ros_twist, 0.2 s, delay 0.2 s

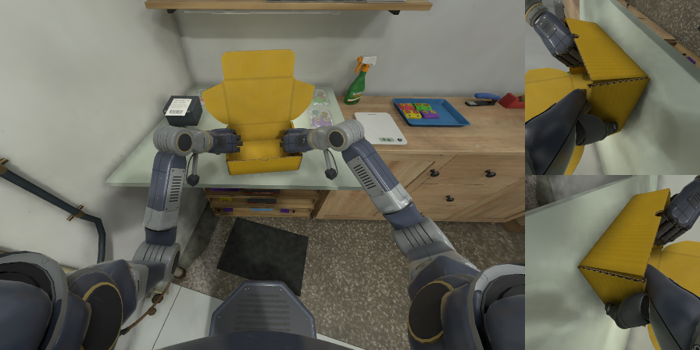R 600 -105 25, 70 -10 -70, 0 99 -14, 5, tips 15 44 122, 20 63 124, 5 64 124, -12 63 122, -28 64 109. L 575 147 40, 68 21 -70, -18 98 12, 11, tips 15 -54 122, 22 -80 125, 4 -78 125, -12 -78 121, -28 -82 110. Base. Camera 106 3 506, 60 1 -80, 2 -100 0

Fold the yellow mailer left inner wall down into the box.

right_twist: {linear: {x: 0.000, y: 0.000, z: 0.000}, angular: {x: 0.00, y: 0.00, z: 0.00}}
right_gripper: {position: 0.000}
right_thumb: {thumb_x: 0.000, thumb_y: 0.000, thumb_z: 0.000}
right_index: {index_x: 0.000, index_y: 0.000, index_z: 0.000}
right_middle: {middle_x: 0.000, middle_y: 0.000, middle_z: 0.000}
right_ring: {ring_x: 0.000, ring_y: 0.000, ring_z: 0.000}
right_little: {little_x: 0.000, little_y: 0.000, little_z: 0.000}
left_twist: {linear: {x: 0.000, y: 0.001, z: -0.002}, angular: {x: 0.00, y: 0.00, z: 0.00}}
left_gripper: {position: 0.000}
left_thumb: {thumb_x: 0.005, thumb_y: -0.014, thumb_z: -0.004}
left_index: {index_x: 0.000, index_y: 0.023, index_z: 0.000}
left_middle: {middle_x: 0.000, middle_y: 0.019, middle_z: 0.000}
left_ring: {ring_x: 0.000, ring_y: 0.018, ring_z: 0.000}
left_little: {little_x: 0.001, little_y: 0.028, little_z: 0.001}
cmd_vel: {linear: {x: 0.000, y: 0.000}, angular: {z: 0.00}}
